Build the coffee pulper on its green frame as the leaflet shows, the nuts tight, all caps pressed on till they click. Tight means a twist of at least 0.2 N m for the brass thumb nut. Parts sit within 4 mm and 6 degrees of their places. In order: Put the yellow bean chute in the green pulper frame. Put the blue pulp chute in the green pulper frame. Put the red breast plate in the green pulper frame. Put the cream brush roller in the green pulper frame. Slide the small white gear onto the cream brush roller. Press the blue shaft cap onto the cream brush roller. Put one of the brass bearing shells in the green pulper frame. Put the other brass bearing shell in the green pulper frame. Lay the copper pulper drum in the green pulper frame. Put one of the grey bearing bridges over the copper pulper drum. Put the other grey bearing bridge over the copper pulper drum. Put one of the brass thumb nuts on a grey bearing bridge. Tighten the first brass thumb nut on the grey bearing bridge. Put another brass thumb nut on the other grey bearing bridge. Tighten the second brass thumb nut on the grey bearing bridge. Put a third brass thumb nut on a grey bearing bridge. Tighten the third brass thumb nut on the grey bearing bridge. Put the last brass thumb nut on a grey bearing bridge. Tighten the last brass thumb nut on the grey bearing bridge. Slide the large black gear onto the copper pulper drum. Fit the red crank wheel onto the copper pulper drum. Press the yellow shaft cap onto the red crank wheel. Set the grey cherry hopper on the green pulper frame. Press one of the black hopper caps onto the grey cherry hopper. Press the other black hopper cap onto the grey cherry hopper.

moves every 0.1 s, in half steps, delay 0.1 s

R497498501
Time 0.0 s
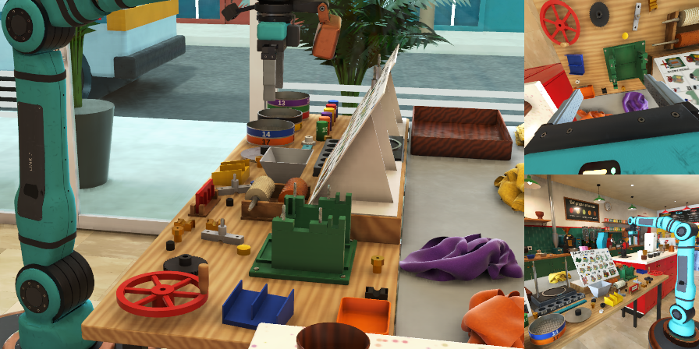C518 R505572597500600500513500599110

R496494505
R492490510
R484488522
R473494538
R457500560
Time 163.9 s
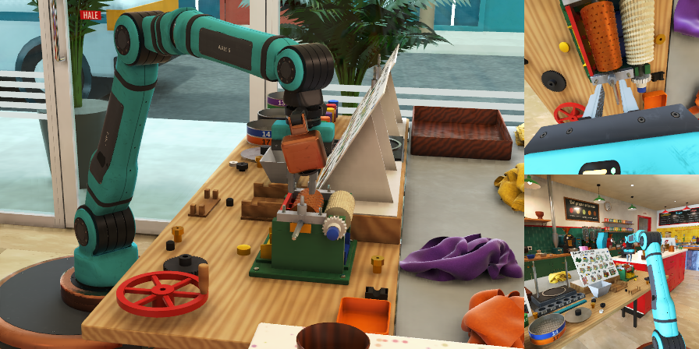C518 R518618594500600500599500483028

R454500578500464500512
R443506599500454500500
R438510608500452500500
R441512617500456500500
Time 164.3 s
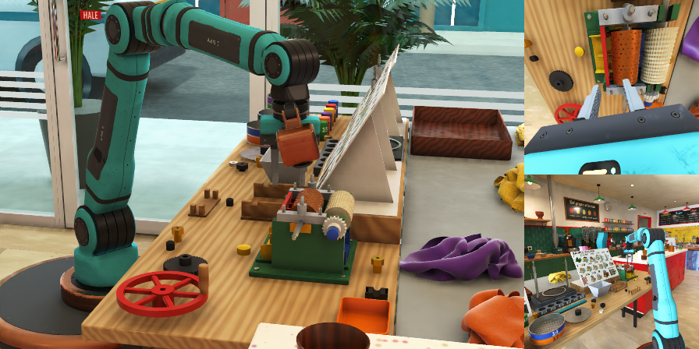C518 R511618606500600500600500502040

R450514622500462500500
R459516627500468500500
R462516629500468500500
R467516628500458500500
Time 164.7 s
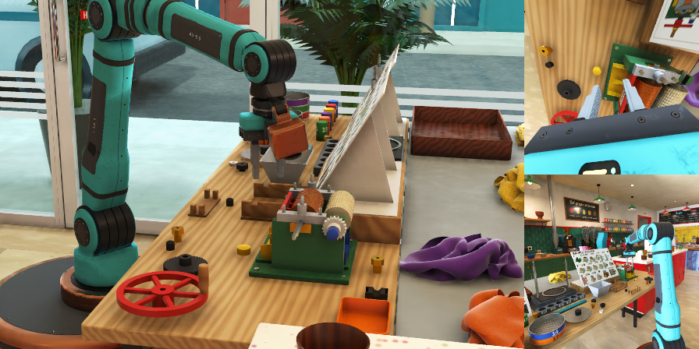C518 R502621628500600500596500527040

R469516629500448500500
R473518630502442501500
R476516631502440501500
R479518630502442501500
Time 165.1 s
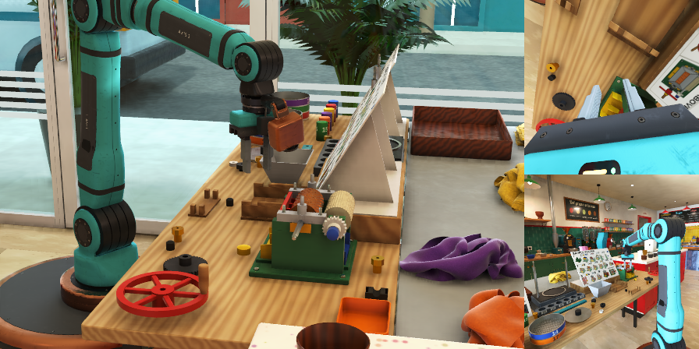C518 R496625651500600499584501554040

R479518630500444500500
R481518630500448500500
R482516633501450498500
R485516632503452499500
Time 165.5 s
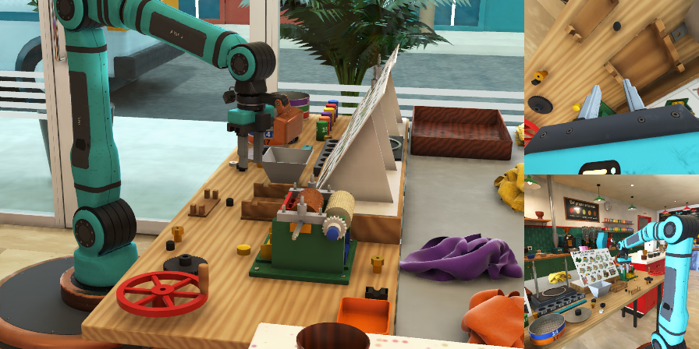C518 R493629675499600499559502580040

R485518632502452501500
R487518630502450501500
R489518631502450501500
R491518632503448499500
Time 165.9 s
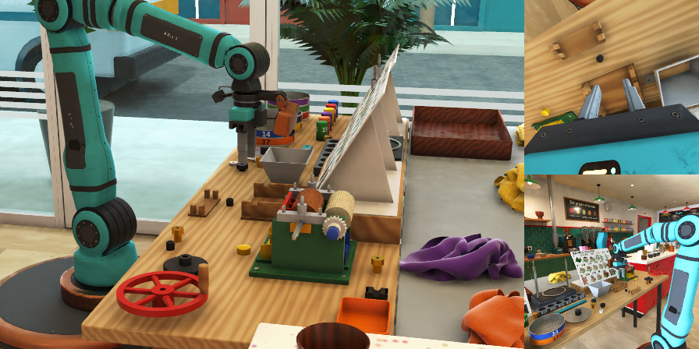C518 R490632698499600498532502595040

R493518632503446499500
R495518631503442499500
R499518632502440501500
R504518632502446501500
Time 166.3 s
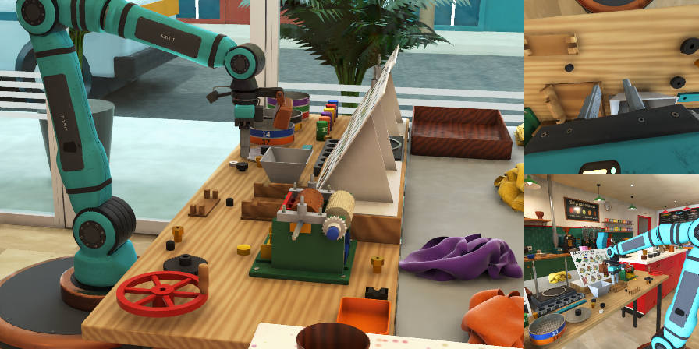C518 R489636722500600498498502600040

R507518633502454501500
R514518631504460499500
R521518631504464499500
R528518627503462499500
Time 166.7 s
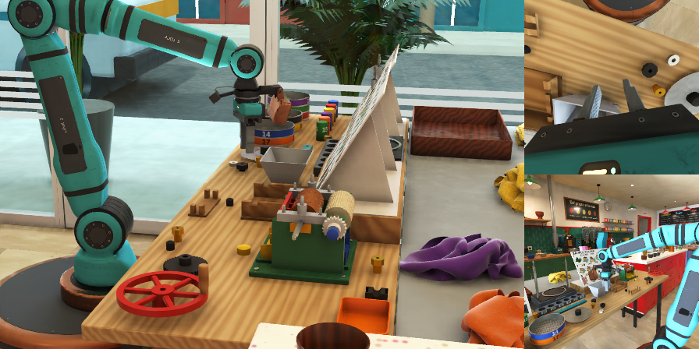C518 R490640746500600498467502594040

R534518622502462501500
R536514604502466501500
R533510580504472501500
R521504547503484499500
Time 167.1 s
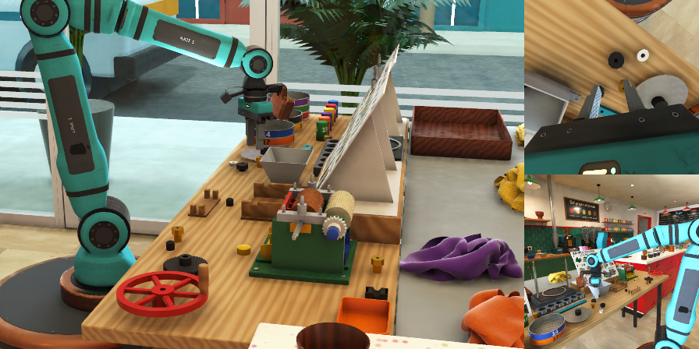C518 R495644768500600498445501584040

R510500520503492499500
hold
hold
hold
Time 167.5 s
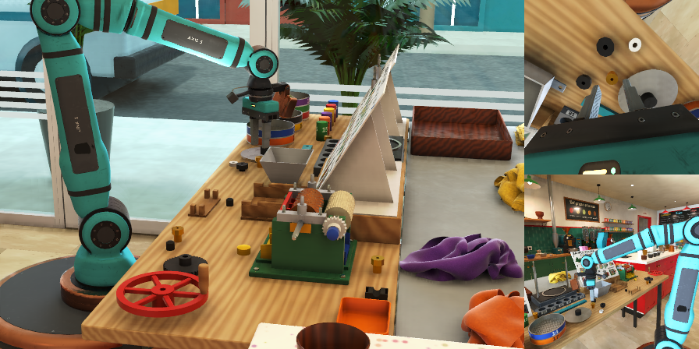C518 R498645774500600499439501579040

hold
hold
R500498500
R501500498
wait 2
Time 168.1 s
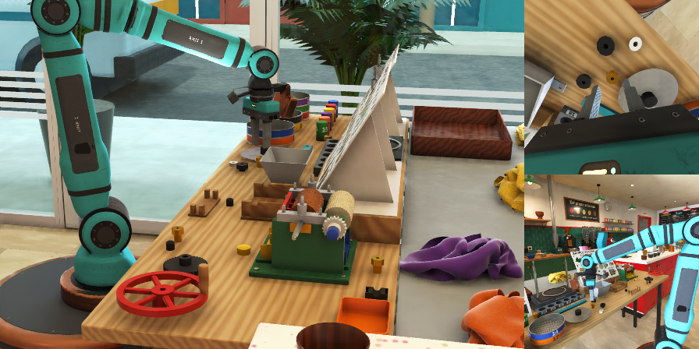C518 R498645774500600499439500579040

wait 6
R496512501
R493528502502500501500
R493540502
R496542501
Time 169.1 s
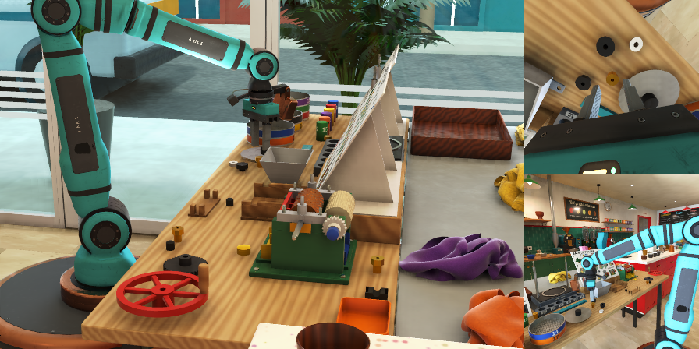C518 R498647774500600500439500579040

R498536499
R498528499
R498516499
hold
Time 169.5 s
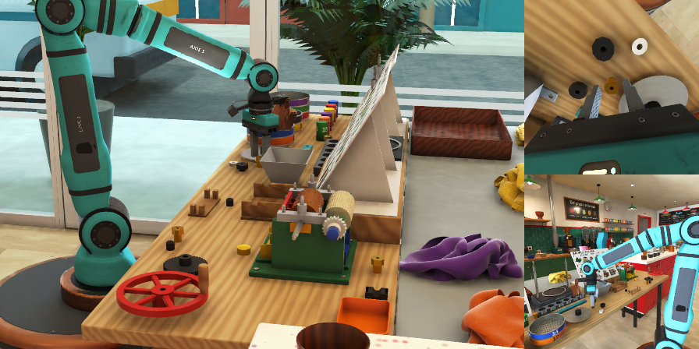C518 R498654774500600500439500579040

hold
R498498499500500500460
hold
hold
